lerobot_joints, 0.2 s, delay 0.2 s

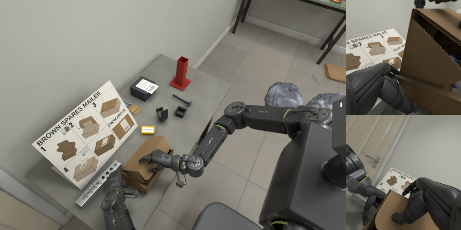R joints 51 18 -91 101 -29 -65 109, 529 85 170, 57 38 -72, 78 1 62, 31, tips 13 9 105, 13 68 105, 6 36 62, -9 34 56, -18 33 50. L joints 69 35 -113 63 16 16 85, 611 141 59, 6 -43 -90, -82 49 -29, 46, tips 13 0 104, 12 -79 106, 5 -36 63, -8 -33 56, -18 -33 50. Torso joints 763. Base. Camera 296 365 975, 27 -55 -79, -85 -52 7
{"right_j1.pos": 51.2, "right_j2.pos": 18.5, "right_j3.pos": -91.4, "right_j4.pos": 100.5, "right_j5.pos": -28.9, "right_j6.pos": -65.5, "right_j7.pos": 108.7, "right_grip.pos": 38, "right_thumb_x.pos": 12.8, "right_thumb_y.pos": 9.1, "right_thumb_z.pos": 104.7, "right_index_x.pos": 12.7, "right_index_y.pos": 68.4, "right_index_z.pos": 105.5, "right_middle_x.pos": 5.6, "right_middle_y.pos": 36.5, "right_middle_z.pos": 62.4, "right_ring_x.pos": -8.6, "right_ring_y.pos": 33.6, "right_ring_z.pos": 55.7, "right_little_x.pos": -18.0, "right_little_y.pos": 33.1, "right_little_z.pos": 49.7, "left_j1.pos": 69.4, "left_j2.pos": 35.3, "left_j3.pos": -113.2, "left_j4.pos": 62.7, "left_j5.pos": 16.3, "left_j6.pos": 16.2, "left_j7.pos": 85.3, "left_grip.pos": 57, "left_thumb_x.pos": 12.5, "left_thumb_y.pos": 0.4, "left_thumb_z.pos": 104.4, "left_index_x.pos": 12.5, "left_index_y.pos": -79.2, "left_index_z.pos": 105.6, "left_middle_x.pos": 5.0, "left_middle_y.pos": -36.5, "left_middle_z.pos": 63.1, "left_ring_x.pos": -8.3, "left_ring_y.pos": -33.4, "left_ring_z.pos": 55.7, "left_little_x.pos": -18.3, "left_little_y.pos": -33.1, "left_little_z.pos": 49.8, "t1.pos": 762.9, "forward.pos": 0.0, "left.pos": 0.0, "turn_left.pos": 0.0}

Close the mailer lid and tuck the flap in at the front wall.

{"right_j1.pos": 46.0, "right_j2.pos": 16.2, "right_j3.pos": -95.5, "right_j4.pos": 90.7, "right_j5.pos": -52.7, "right_j6.pos": -65.8, "right_j7.pos": 120.2, "right_grip.pos": 36, "right_thumb_x.pos": 12.6, "right_thumb_y.pos": 10.7, "right_thumb_z.pos": 104.2, "right_index_x.pos": 12.7, "right_index_y.pos": 68.8, "right_index_z.pos": 105.3, "right_middle_x.pos": 5.6, "right_middle_y.pos": 36.5, "right_middle_z.pos": 61.7, "right_ring_x.pos": -8.7, "right_ring_y.pos": 33.6, "right_ring_z.pos": 55.8, "right_little_x.pos": -17.8, "right_little_y.pos": 33.1, "right_little_z.pos": 49.8, "left_j1.pos": 69.3, "left_j2.pos": 35.2, "left_j3.pos": -113.2, "left_j4.pos": 62.5, "left_j5.pos": 16.3, "left_j6.pos": 16.3, "left_j7.pos": 85.2, "left_grip.pos": 56, "left_thumb_x.pos": 12.4, "left_thumb_y.pos": 0.5, "left_thumb_z.pos": 104.5, "left_index_x.pos": 12.5, "left_index_y.pos": -79.4, "left_index_z.pos": 105.6, "left_middle_x.pos": 5.0, "left_middle_y.pos": -35.8, "left_middle_z.pos": 62.4, "left_ring_x.pos": -8.3, "left_ring_y.pos": -33.4, "left_ring_z.pos": 55.1, "left_little_x.pos": -18.1, "left_little_y.pos": -33.1, "left_little_z.pos": 49.7, "t1.pos": 762.9, "forward.pos": 0.1, "left.pos": 0.2, "turn_left.pos": 0.0}
